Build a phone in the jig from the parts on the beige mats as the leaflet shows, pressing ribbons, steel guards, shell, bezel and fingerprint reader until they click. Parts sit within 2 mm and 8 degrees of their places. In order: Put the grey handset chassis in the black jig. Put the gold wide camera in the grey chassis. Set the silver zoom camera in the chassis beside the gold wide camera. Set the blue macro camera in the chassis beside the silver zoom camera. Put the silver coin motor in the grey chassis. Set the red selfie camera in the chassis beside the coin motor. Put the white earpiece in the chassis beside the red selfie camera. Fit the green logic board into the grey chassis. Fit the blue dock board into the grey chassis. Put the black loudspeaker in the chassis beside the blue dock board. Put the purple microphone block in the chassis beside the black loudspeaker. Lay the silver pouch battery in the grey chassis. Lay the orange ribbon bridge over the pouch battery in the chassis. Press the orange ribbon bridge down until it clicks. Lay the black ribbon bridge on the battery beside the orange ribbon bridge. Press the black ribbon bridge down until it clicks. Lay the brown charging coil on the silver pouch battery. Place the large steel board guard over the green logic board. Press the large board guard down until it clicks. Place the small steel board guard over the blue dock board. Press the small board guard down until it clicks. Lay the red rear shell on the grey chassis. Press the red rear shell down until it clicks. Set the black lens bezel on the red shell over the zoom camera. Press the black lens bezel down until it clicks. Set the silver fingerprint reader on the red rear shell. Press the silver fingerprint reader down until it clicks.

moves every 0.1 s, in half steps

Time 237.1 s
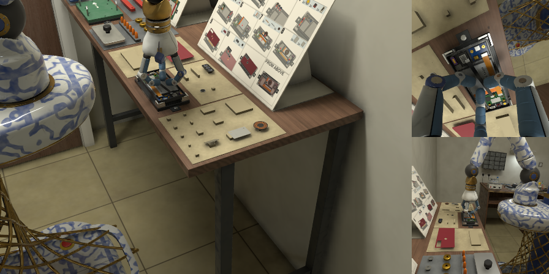C536 R470648512500600497410501544015t500483632i513507632m488507632e438514492

Rt500501500i499499500m501499500
Ri501501501m499501501
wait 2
R500504500
R500510500m499500500e503506512
R500510500
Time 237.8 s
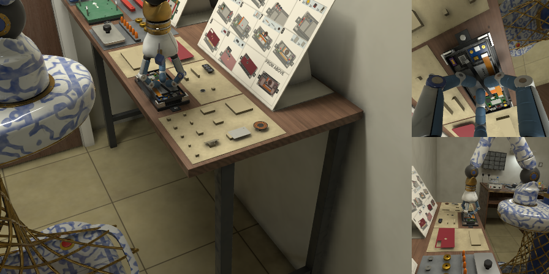C536 R470649512499600497410501544016t500483632i514508632m486508632e439514493

R500506500
hold
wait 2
Rt500505500i496498500m504498500
hold
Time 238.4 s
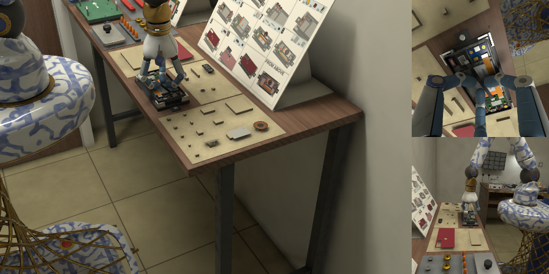C536 R470650512500600497410501544015t500484632i513508632m487508633e439515493

Ri496498500m504498500
Rt500501500i498499499m502499499
Rt500501499i497498498m503498498
Rt500499500i499499500m501499500
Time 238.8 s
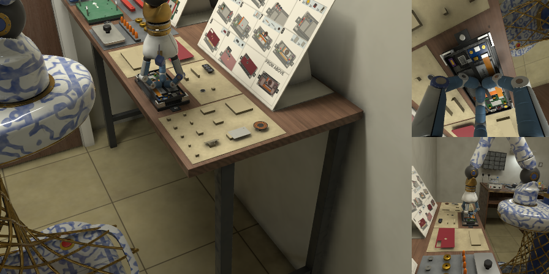C536 R470650512500600497410501544007t500488632i510506632m490506632e439515493

Rt500501500i498499499m502499499
Rt500501500
Ri498499499m502499499
Rt500501499
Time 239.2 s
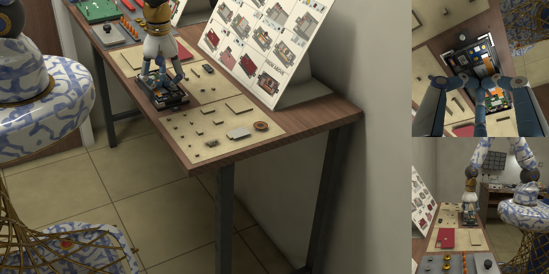C536 R470650512500600497410501544005t500489632i509505632m491505632e439515493

hold
hold
R500498500499504502500
R500494500499508502500t500501500
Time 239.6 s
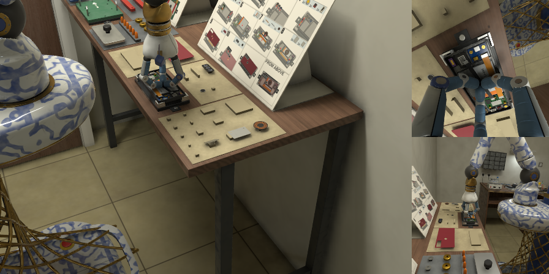C536 R470650512499600497411501545005t500489632i509505632m491504632e439515493

R496494498498512504500
R493494497500514504500
R491496496501514503500
R491498496499512502500
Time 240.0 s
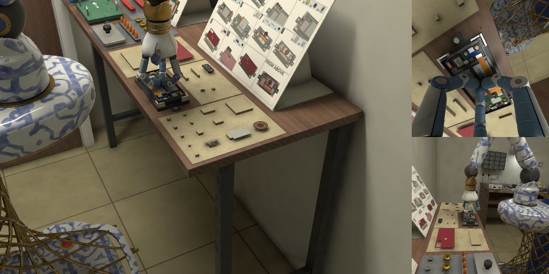C536 R469649512497600497415499553005t500489632i509505632m491504632e438514493

R494500500
hold
hold
hold
hold
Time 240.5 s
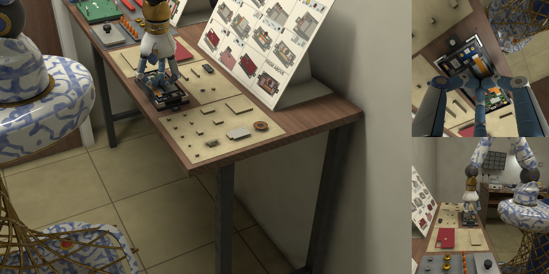C536 R468649512496600497417499556005t500489632i509505632m491504632e438514493

R500504500502502501500
R500508500
R499508502
R499504502
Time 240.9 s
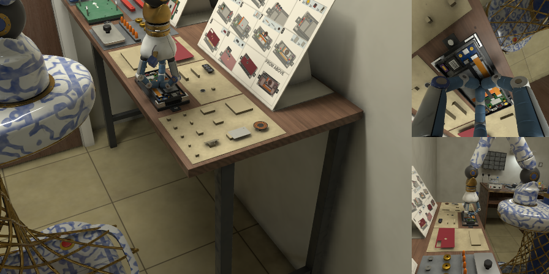C536 R468650512496600498417498556005t500489632i509505632m491504632e439515493

hold
R500500500500502500500
R500500500
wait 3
Rt500499500i500500499m499501500
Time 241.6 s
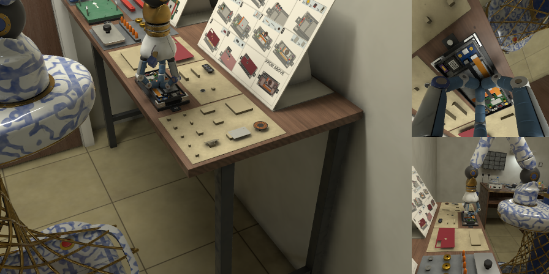C536 R468650512496600498418498557005t500489632i509505632m491504632e439515493

Rt500496500i504502500m496503500
Rt500495501i505503501m494504501
Ri505503501
Rt500497501
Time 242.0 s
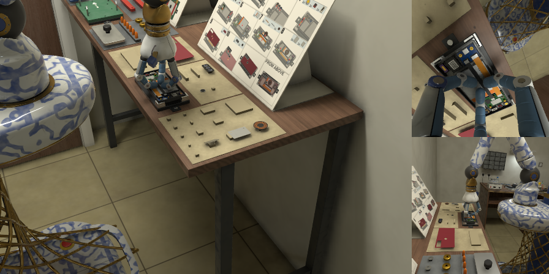C536 R468650512496600498418498557014t500485632i513508632m487507632e439515493

hold
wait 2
R500500500
R500496500498498499500
R500494500499498497500
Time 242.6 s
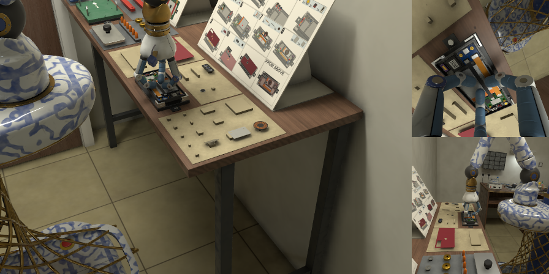C536 R468650512496600497417499556017t500483633i515508633m486508633e439515493

R497490501499500497500t500497500i502501500m497502500
R495488502499500497500t500492500i507504500m493504500
R494488504t500487500i511507500m489507500
R491490507499500497500t500486503i514508505m486508505
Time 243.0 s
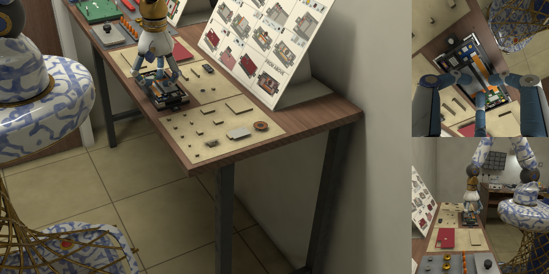C536 R467647512498600496417500556037t500473633i522513633m478513633e436513494

R488492508t500486507i513508508m487508508
R486494507499500497500t500492507
R484494506499498497500t500496503
R484496506t500499501
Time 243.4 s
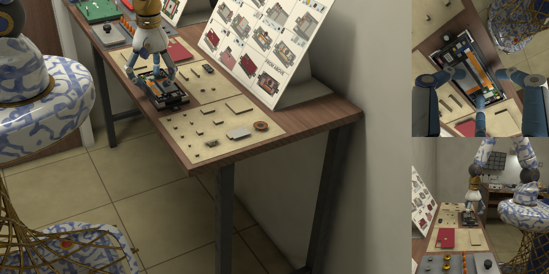C536 R464646514500600496417502556060t500463640i533519640m467519640e433512495

R485498509i501500500
R486502507498500499500
R486502507499500497500
R489502506499500497500t500499500
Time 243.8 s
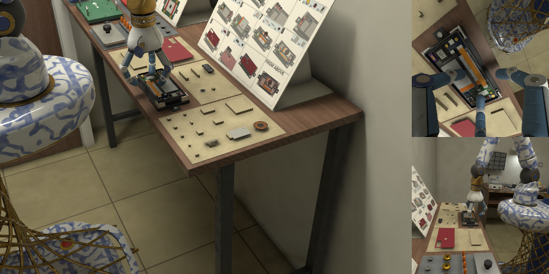C536 R461646515501600495417504556061t500462640i534519640m467519640e431511496

R491500505499498497500
R492502503
R494502504499500497500
R497504501
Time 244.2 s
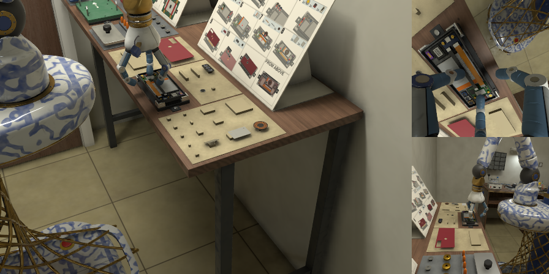C536 R460647516503600494417506555061t500461640i534519640m467519640e429511498

hold
R500502500
hold
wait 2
R500502500
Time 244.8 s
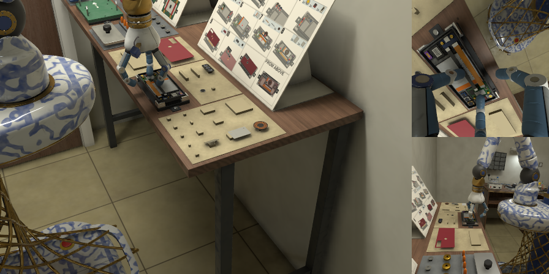C536 R460647516503600494417506555061t500461640i534519640m467519640e430511499

R500506500
R500510500
R500510500
R499512497m499500501
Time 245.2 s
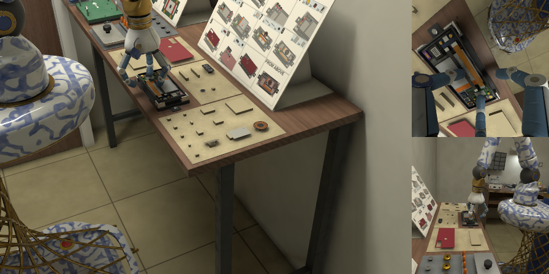C536 R460648517503600495417506555061t500461640i534519640m468519639e430512499

R499516497
R499518497m498500502
R499522497t500500501m498500503
Rt500500502
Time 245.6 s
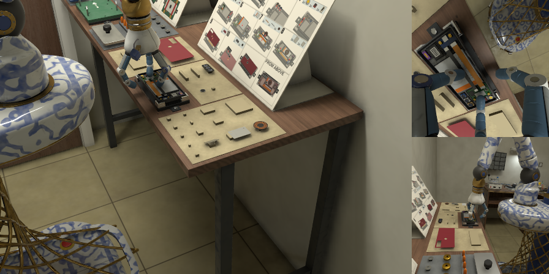C536 R460649517504600495417506555060t500462639i534519640m468519638e430512500

Rm497500504
Rm495502505
Rt500498503m494502505
R500518500m493502506
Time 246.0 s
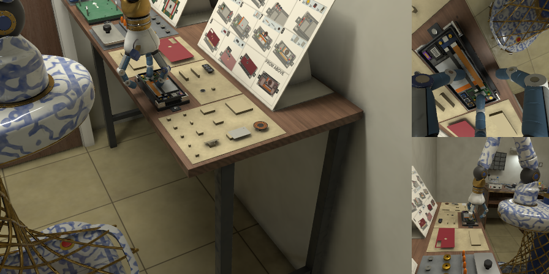C536 R460648516505600495417507555059t500462639i534519640m470518638e430512500

R500510500t500498503
R498500499m492503506
R501492498t500498502m491504505
R501488498m491504504
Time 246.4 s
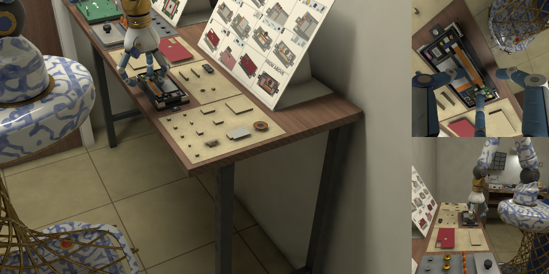C536 R460647516504600495417506555063t500460642i534519640m464520643e429511498

R500492500t500501499m493504502
Rt500501498m501500498
R500498500m505499497
Rm505498497
